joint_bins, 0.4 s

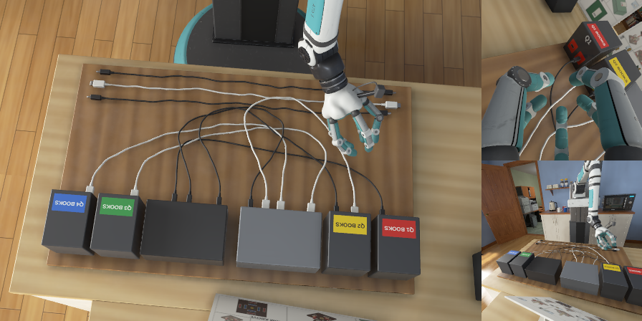R joints -23 57 117 -15 -49 113, 590 280 136, 65 50 -58, 40 -87 -29, 46, tips 0 -31 147, 29 -10 147, 18 25 147, -19 25 147, -30 -10 147. Torso joints 852. Base. Camera 1075 31 1412, -31 -2 -95, -7 100 0

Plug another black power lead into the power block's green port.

145 122 134 51 133 135 74 128 128 128 128 128 128 128 128 128 128 128 128 128 128 128 128 128 128 128
